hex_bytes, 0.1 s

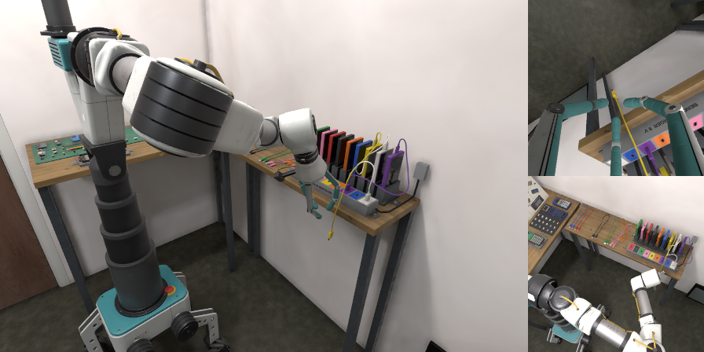R 167 490 717, 30 93 23, 35 -33 88, 29, tips 0 -21 200, 18 11 199, -18 11 200. Base. Camera 1358, 0 47 88, 100 0 0

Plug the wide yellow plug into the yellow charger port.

7F57FF8388027D9680D4B800800800800800800800800800800800800
